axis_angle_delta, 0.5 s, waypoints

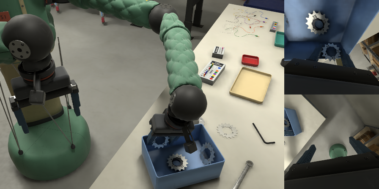R 886 -9 242, 0 0 -100, 0 -100 0, 110. L 941 267 66, -33 -12 -94, -27 -94 21, 58. Camera 1383 -39 690, -67 37 -64, 48 88 1

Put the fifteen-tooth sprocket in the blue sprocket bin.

right position: 0.1 0.0 0.2; rotation: 0.58 -0.77 -0.25 0.2
left position: -0.4 -0.2 -3.2; rotation: -0.42 -0.57 -0.70 0.3; gripper: 5.0
